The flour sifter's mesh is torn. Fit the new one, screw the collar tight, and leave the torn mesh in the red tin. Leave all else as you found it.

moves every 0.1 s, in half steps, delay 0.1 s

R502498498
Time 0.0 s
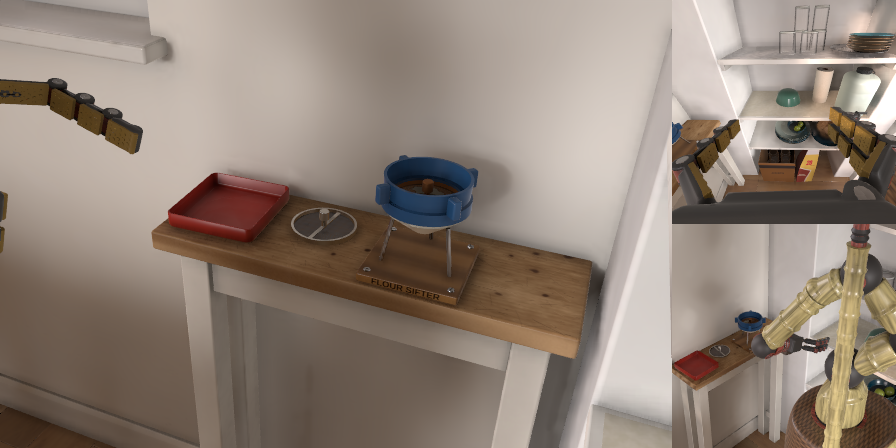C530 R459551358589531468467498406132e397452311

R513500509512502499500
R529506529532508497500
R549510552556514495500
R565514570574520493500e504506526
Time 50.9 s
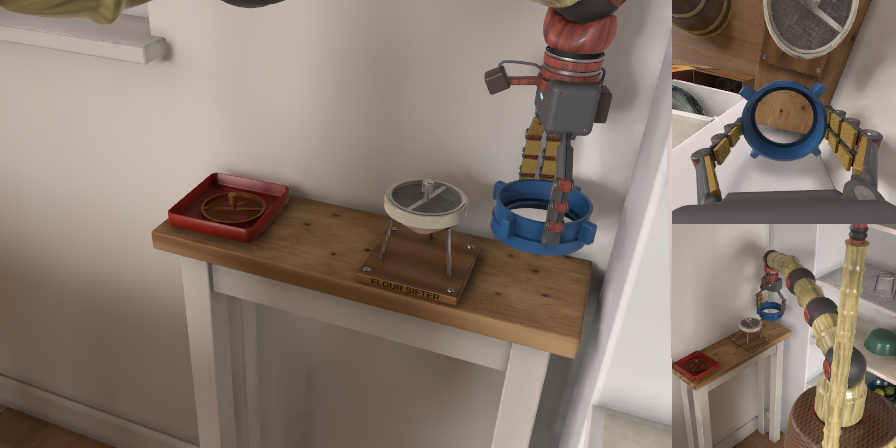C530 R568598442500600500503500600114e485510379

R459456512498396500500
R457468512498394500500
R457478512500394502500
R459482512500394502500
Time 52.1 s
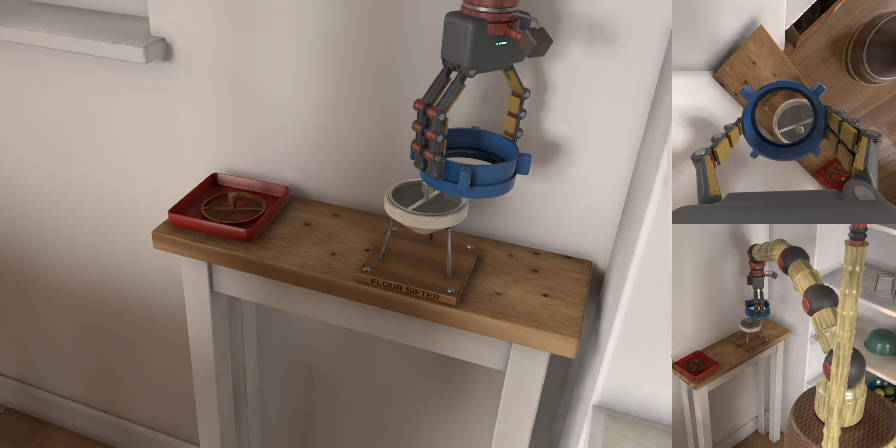C530 R545587451500600500419500441114e471485382

R461500512500400500500
R467504511502404500500
R473510507500410502500
R480516504500416500500
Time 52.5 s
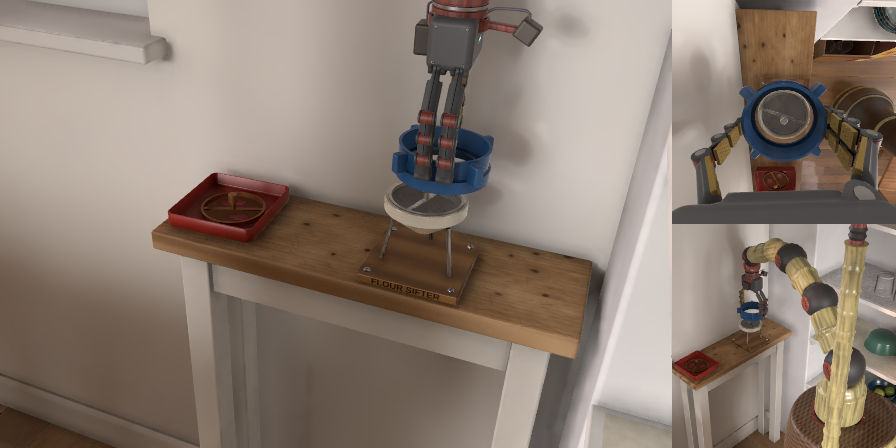C530 R537588454500600500477500403114e467482383

R486520501500420500500
R488522501502426500500
R492520499502436500500
R496518498502450500500
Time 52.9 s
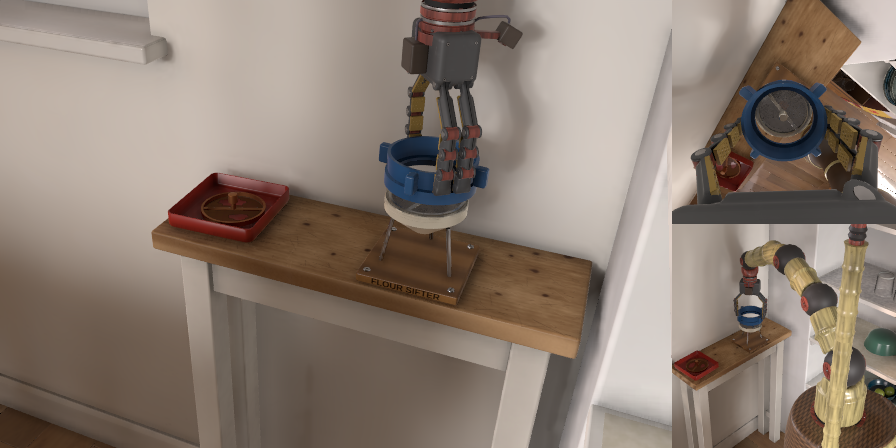C530 R534592455500600500533500406114e467483384

R498508498500472500500
R498502498500490500500
hold
hold
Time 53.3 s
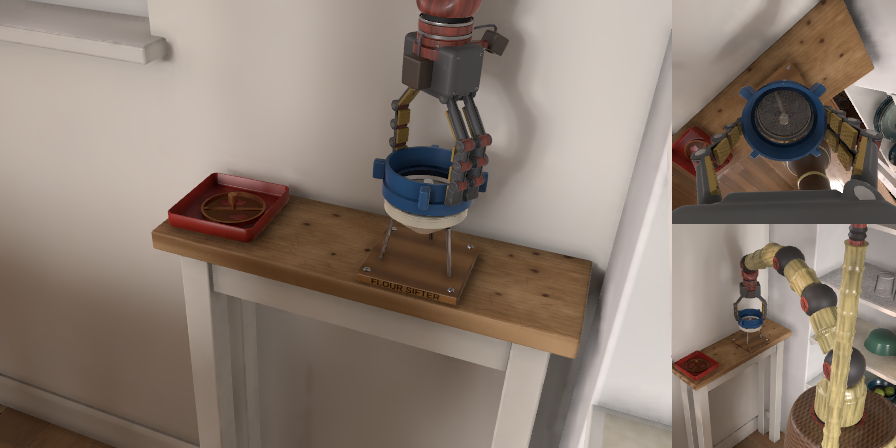C530 R534596455500600500555500416114e467485384

R496494496500498500500
R498496498
hold
R500502498
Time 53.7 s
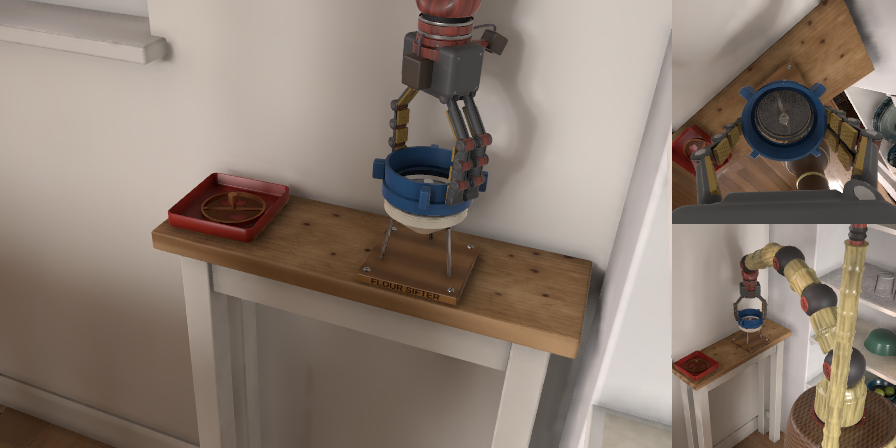C530 R534596455500600500555500417114e467485384

R498504498
R498506496
R496504498
R496504498
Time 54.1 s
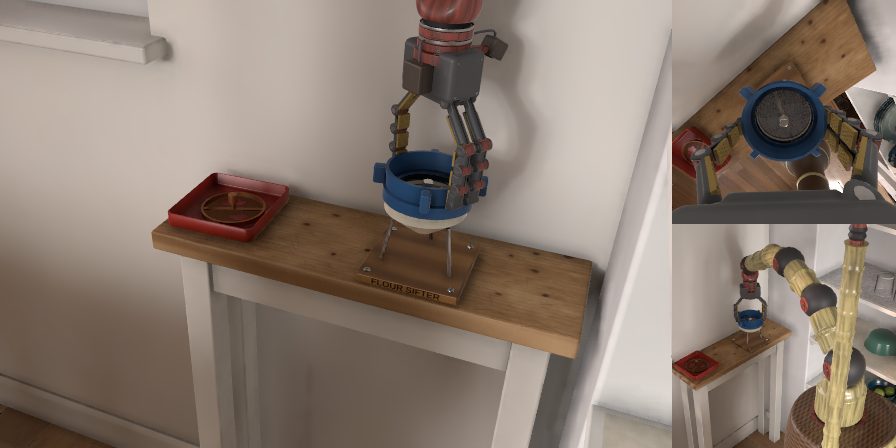C530 R534597455500600500555500417114e467486385

R498506498
R498492498
hold
hold
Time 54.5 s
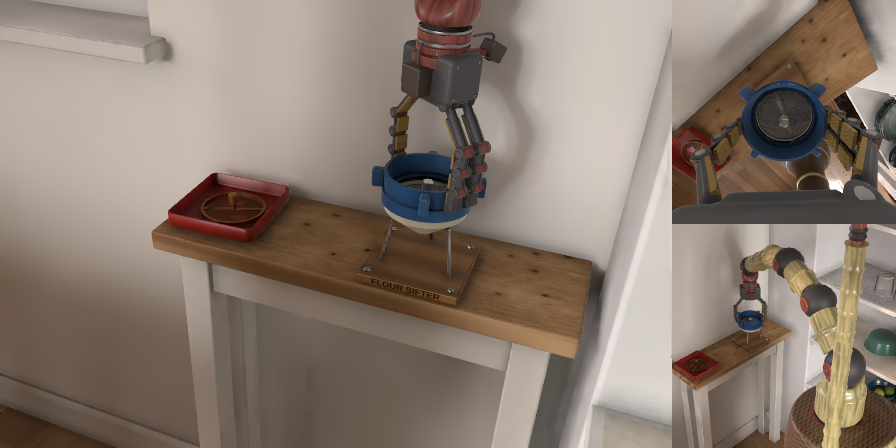C530 R534598455500600500555500417114e468487385

hold
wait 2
R500492498500522498500
R498494498500548498500
R498494498500578498500
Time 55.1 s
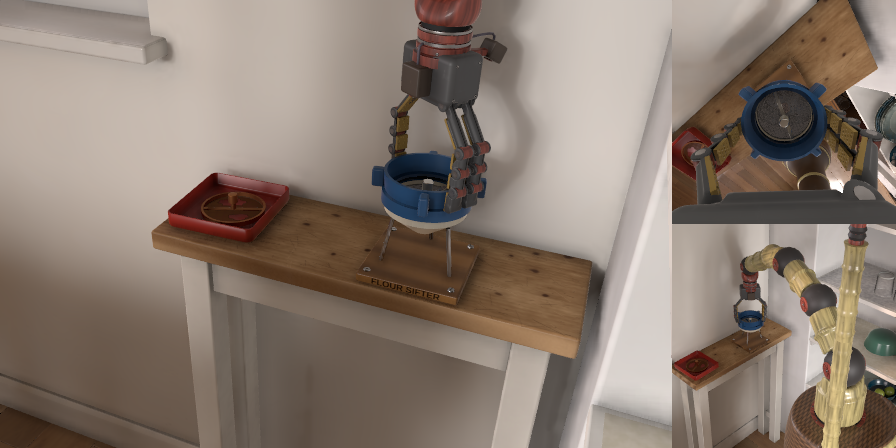C530 R534598455500600500551500414114e467486385

R498494498500598500500
R498494498500608500500
R498494498500610500500
R496496498498610500500
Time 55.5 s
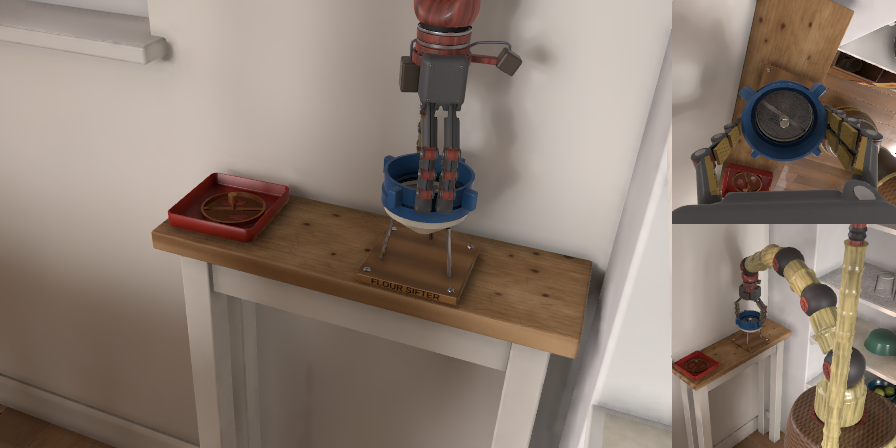C530 R534598455500600500490500400114e467486385

R496496496498610500500
R496496496500610500500
R496496496500610502500
R496496496500610502500
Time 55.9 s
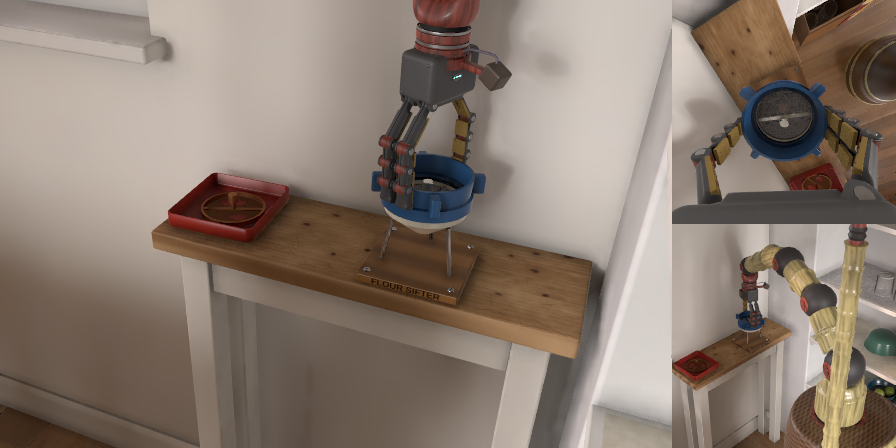C530 R534598455501600500423500436114e467486385

R496496496500610502500
R496496496500610502500
R496496498500610502500
R496496498500610502500
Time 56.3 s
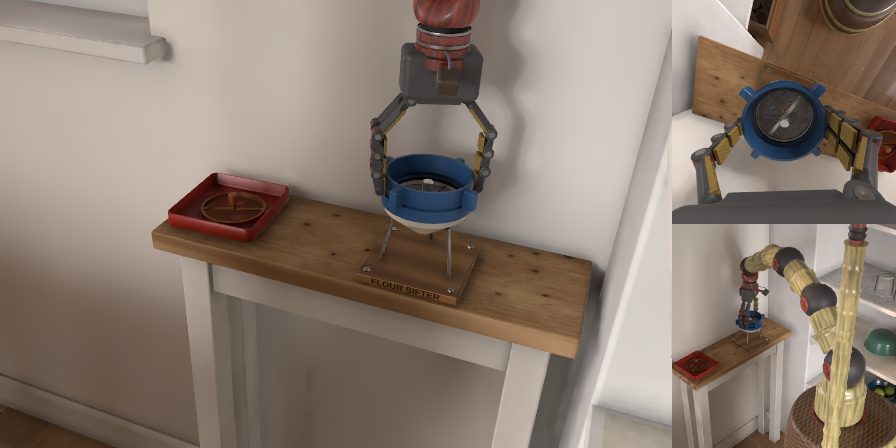C530 R534598455500600500400500509114e467486385

R496496498500612502500
R496496498500612502500
R496496498500610502500
R496496498502610500500
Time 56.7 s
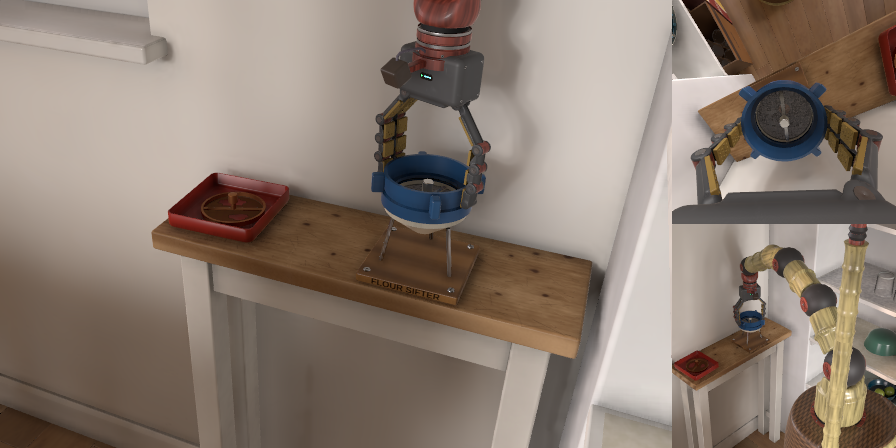C530 R534599455500600500436500577114e467486385

R496496498502610500500
R496496498502610500500
R496496498502610500500
R496496498502610500500
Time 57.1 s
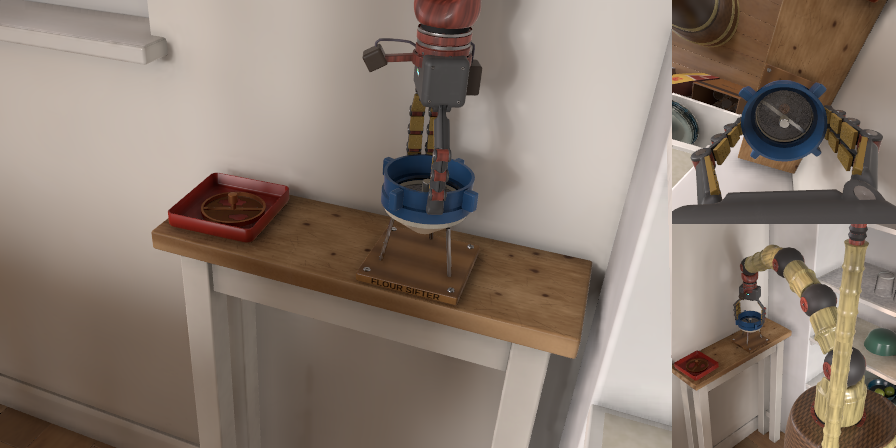C530 R534599455500600500508500600114e467486385

R496496498500610500500
R496496498500610500500
R496496498500610500500
R496496498500610500500
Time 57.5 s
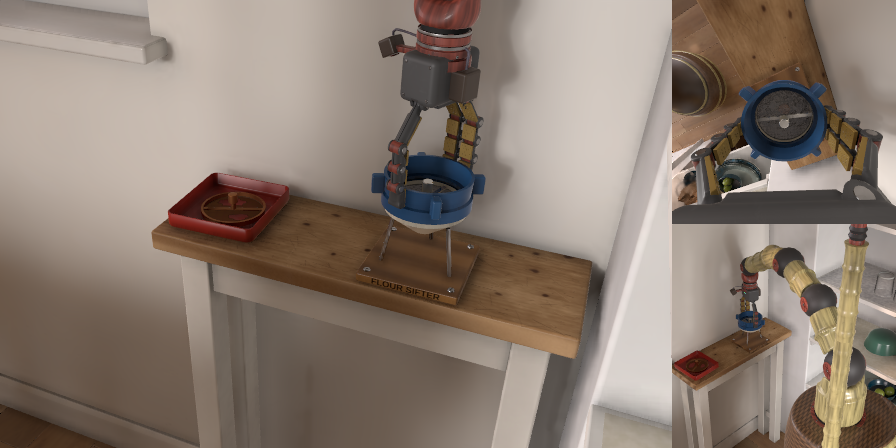C530 R534599455500600500576500565114e467486385

R496496498500610500500
R496496498500612500500
R496496498500608500500
R496496498500590500500
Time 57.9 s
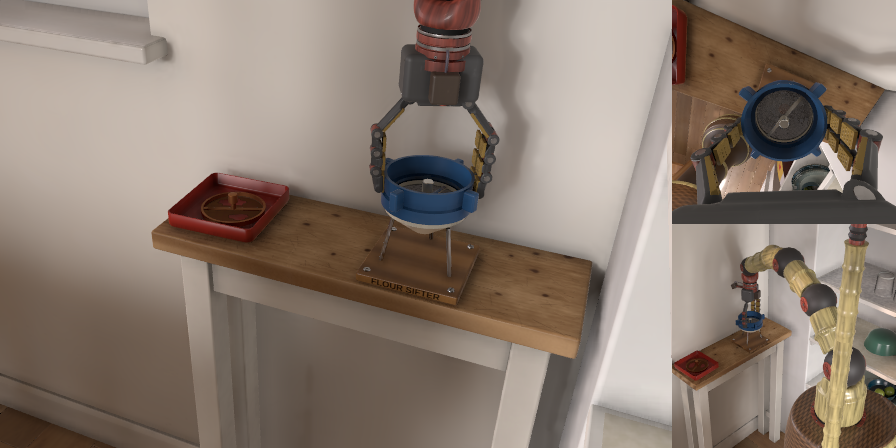C530 R534599455500600500600500493114e467486385

R496496498500566500500
R496496498500536500500
hold
hold
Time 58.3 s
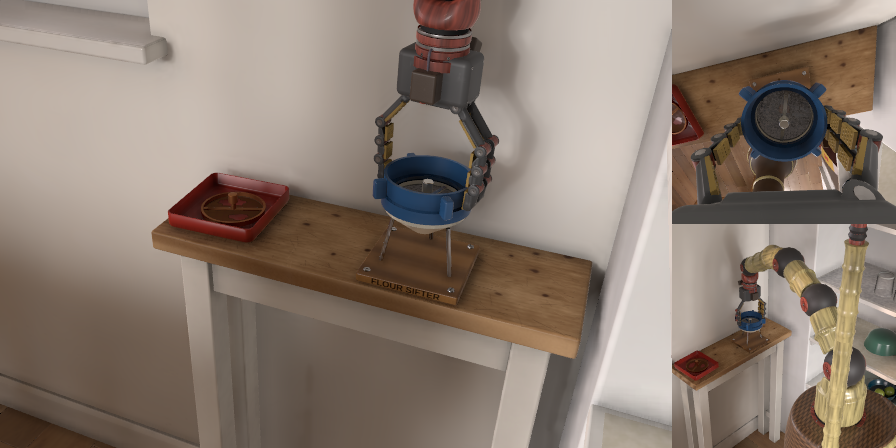C530 R534599455500600500585500447114e467486385

hold
R496496498500500500518
hold
hold
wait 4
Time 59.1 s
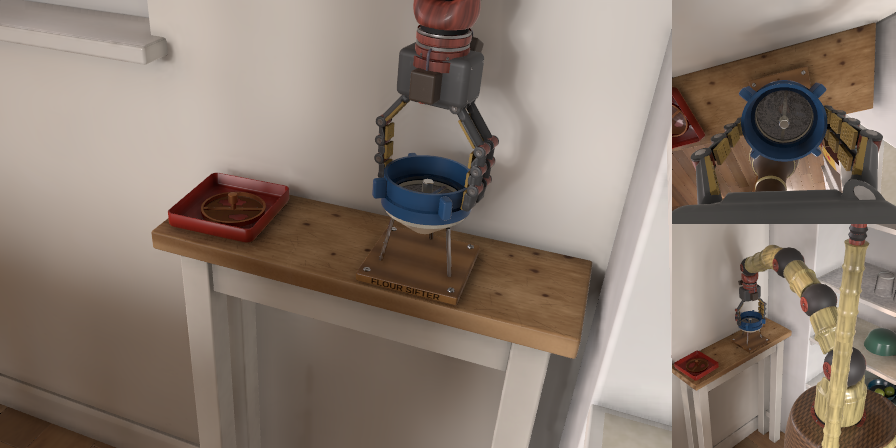C530 R534599455500600500584500446115e467486385

hold
hold
hold
R500488498
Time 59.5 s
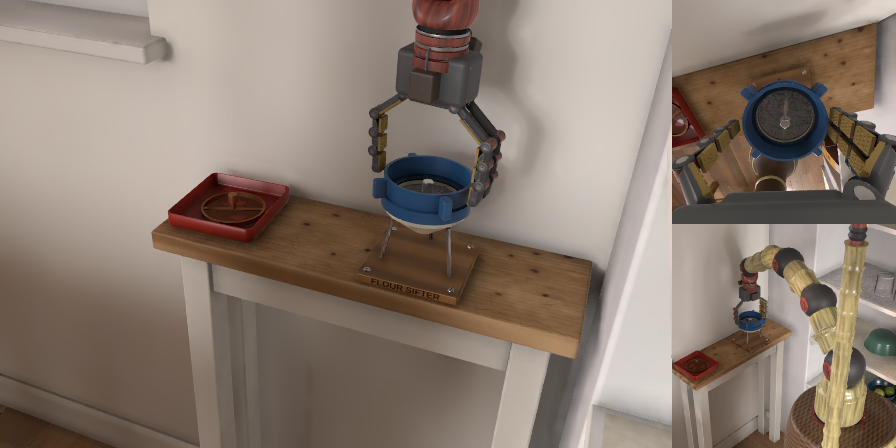C530 R534599455500600500584500446132e467486385

R502472498
R502462498500492500500
R500466498500476500500
R496480496500448500500
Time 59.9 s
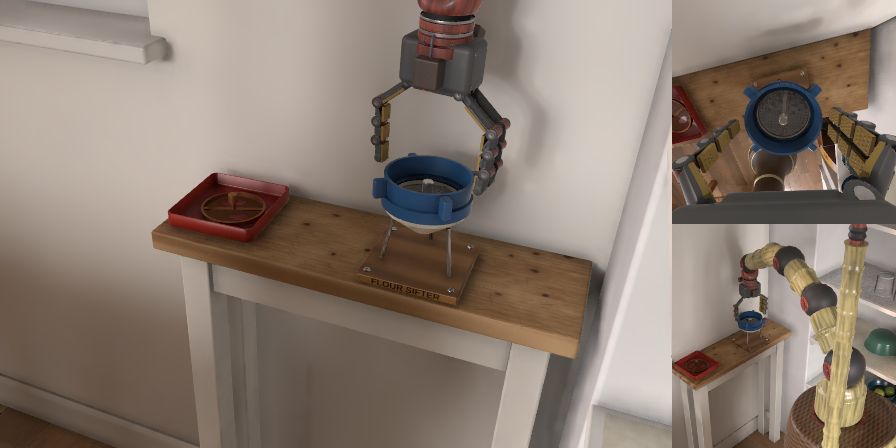C530 R535594455500600500586500449132e467485384

R498490498500416500500
R498494498500396500500
R498496498500388500500
R496496498502386500500
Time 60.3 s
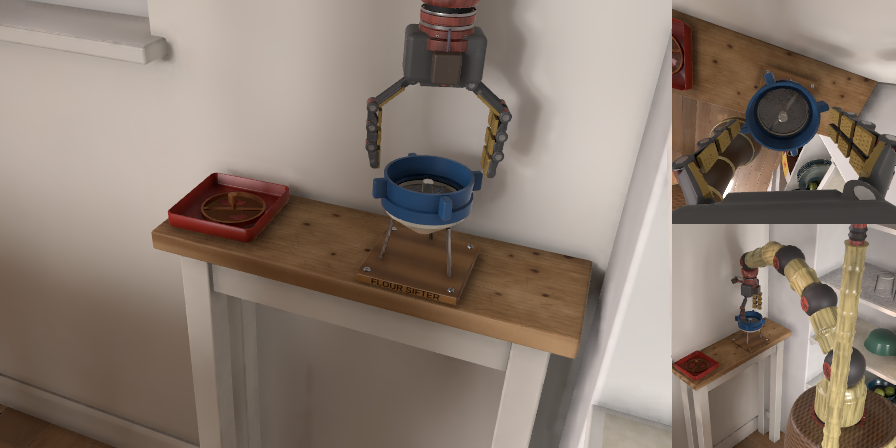C530 R535593455500600500600500506132e467484384

R496496498502386500500
R498494496500386500500
R498496496500386500500
R498496498500386500500
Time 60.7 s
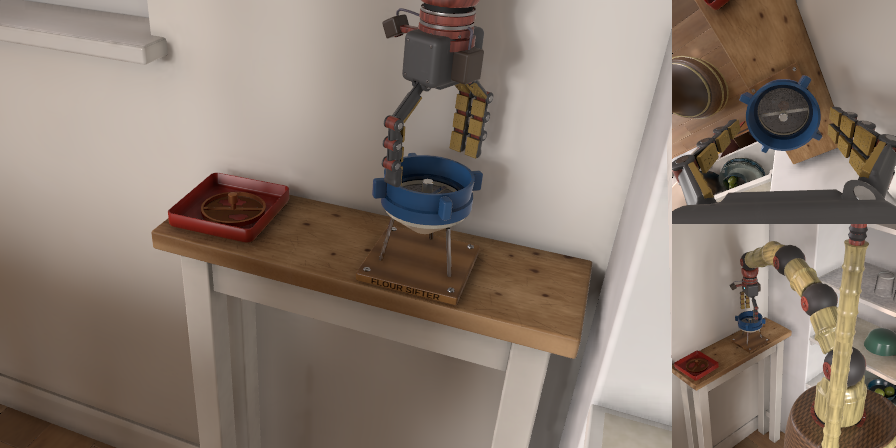C530 R535593455500600500564500577132e467484384

R498496498502386500500
R498496498502386500500
R498496496500386500500
R498496496500386498500
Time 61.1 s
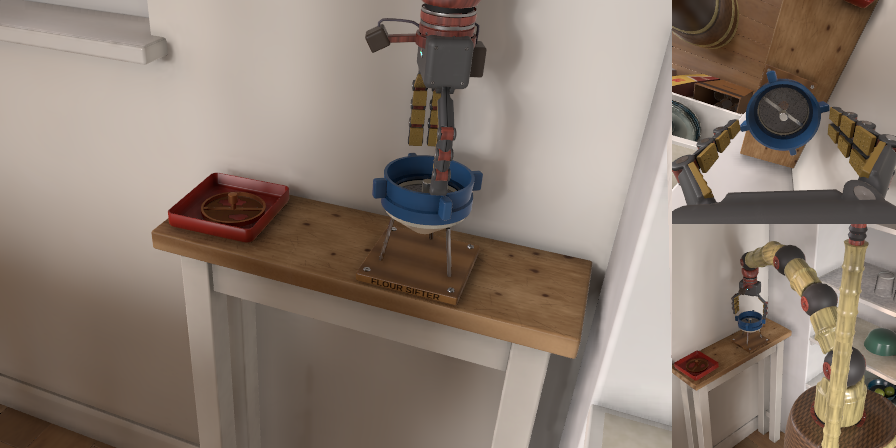C530 R535593455499600500489500599132e467484384

R498496498500386500500
R496496498500386500500
R498496498500386500500
R498496498500388500500
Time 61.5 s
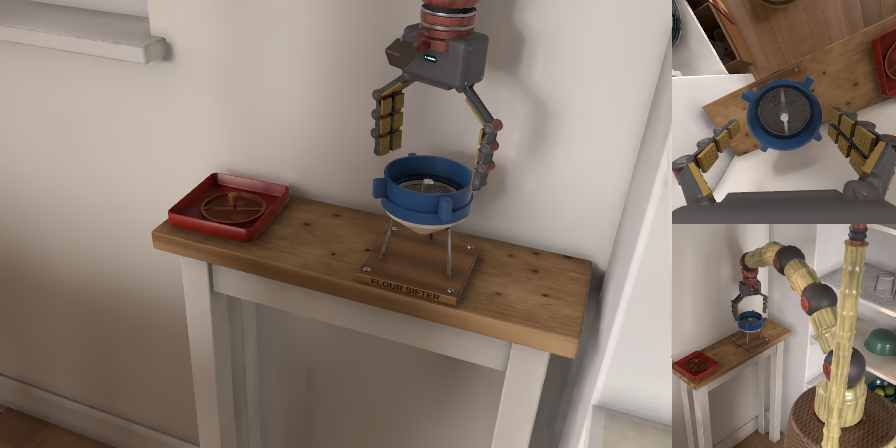C530 R535593455500600500421500561132e467484384

R498496498500388500500
R496496498502386500500
R496494498502386500500
R498494498500386500500
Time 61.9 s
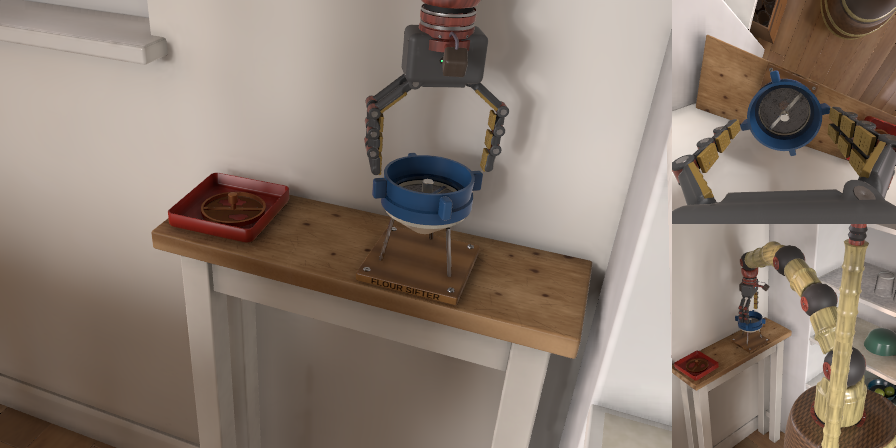C530 R534593455499600500401499485132e467484384

R498496498500386498500
R498502498500402500500
R496510498500430500500
R496518498500460500500
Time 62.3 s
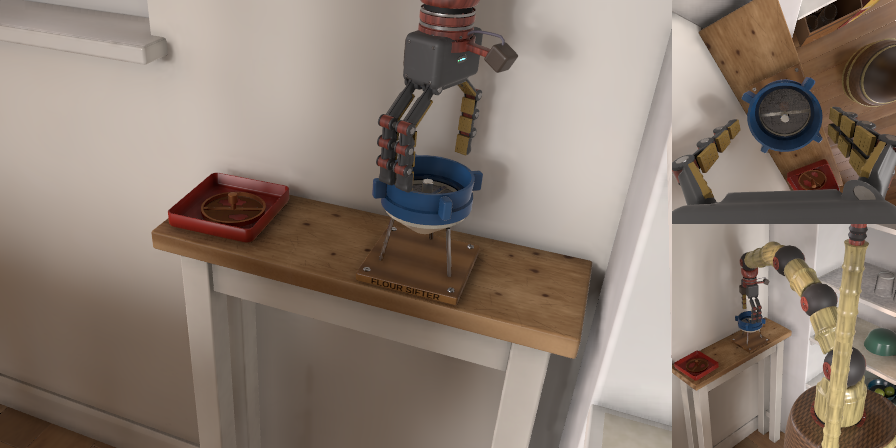C530 R535593455500600499437499423132e467484384

R496524498
R498520498502498500497
R498512496
R498504496
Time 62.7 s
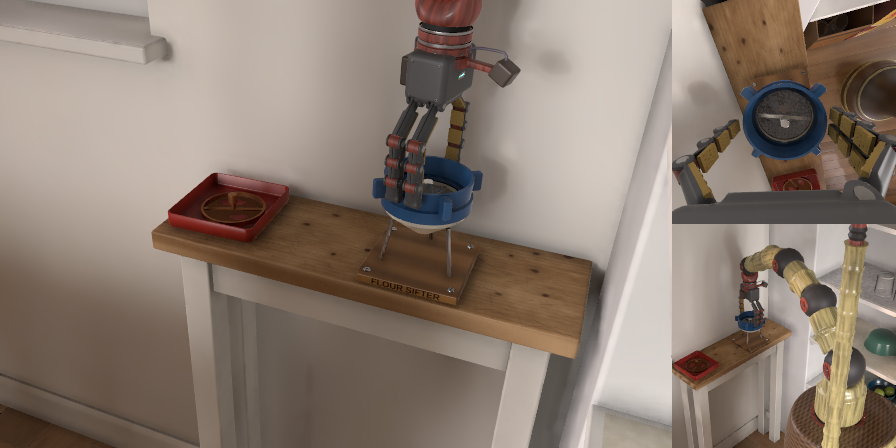C530 R535599455500600500446500416132e468487385

hold
hold
R498494498500500498471
hold
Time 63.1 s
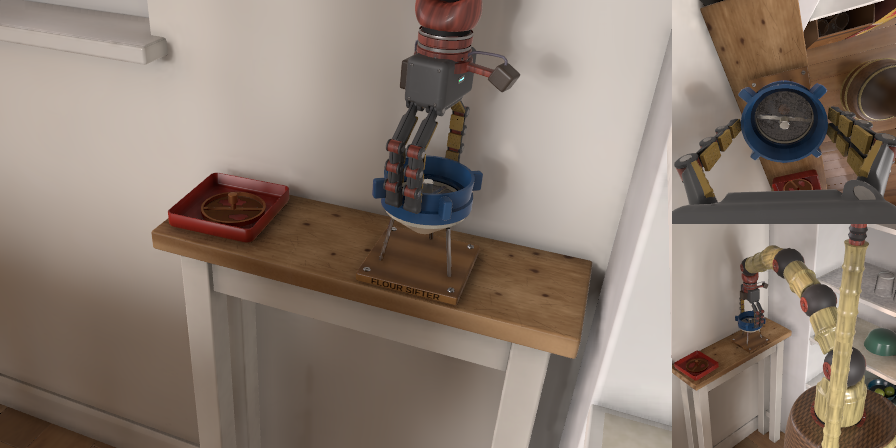C530 R534599455500600500446500416128e468487385

hold
hold
hold
hold
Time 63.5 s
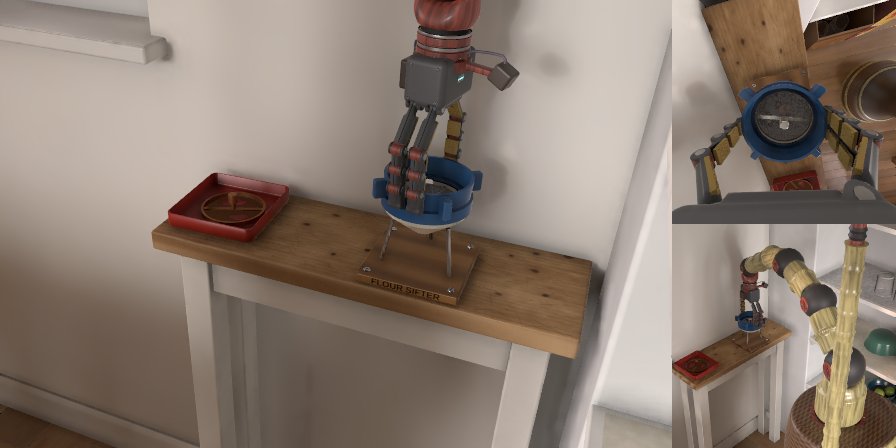C530 R534599455500600500446500416115e467487385

hold
R498496498500500500500
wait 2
R498496498500522500500
R498496498500548500500
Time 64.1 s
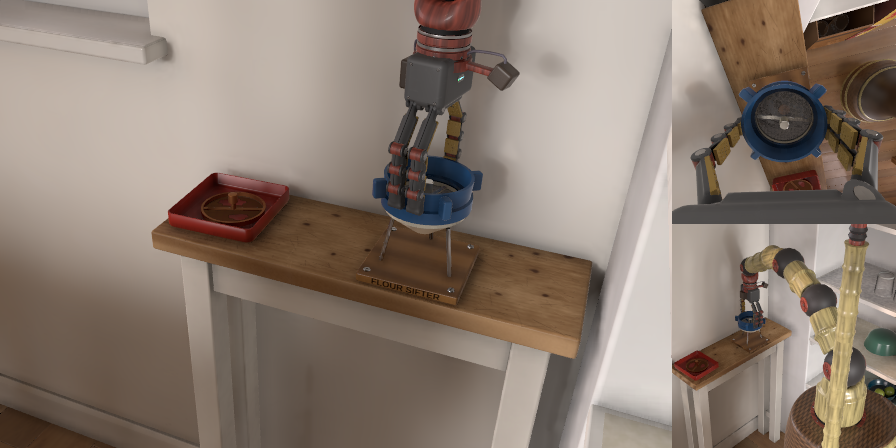C530 R534599455500600500446500416114e467487385

R496496498500576500500
R496496498500592500500
R496496498500602500500
R496496498500604500500
